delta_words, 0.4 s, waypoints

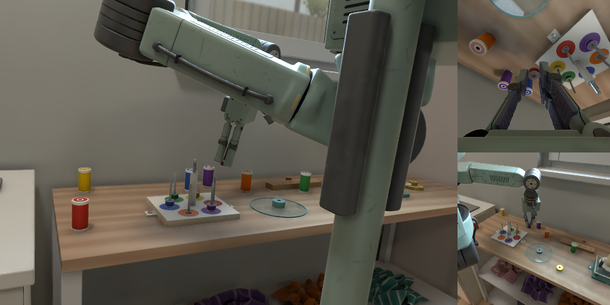R 10 169 858, -23 97 9, -35 0 -94, 18. Base. Camera 280, 2 18 98, 100 -9 0

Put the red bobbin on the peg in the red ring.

R left 17 down 2 near 68 ccw 8 close 4 B499499500
